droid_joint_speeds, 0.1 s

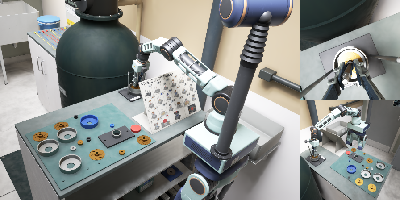R joints -8 66 -30 57 35 50 -17, 749 -70 86, 24 -2 -97, -10 -99 0, 23. Torso joints 447. Base. Camera -464 913 974, 62 -57 -55, -64 -77 8

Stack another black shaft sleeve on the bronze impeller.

[0.00, 0.01, 0.00, -0.01, 0.00, 0.00, 0.00, 0.91, 0.000, 0.000, 0.000, 0.00]
